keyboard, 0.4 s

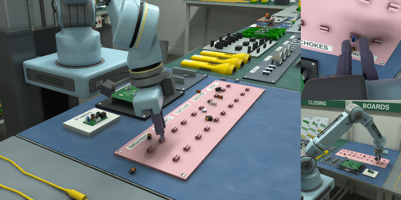R 20 282 559, 24 97 -2, -13 1 -99, 12. Base. Camera 319, 0 38 92, 100 0 0

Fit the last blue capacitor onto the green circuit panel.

> d7 f5 i3 e20 j10
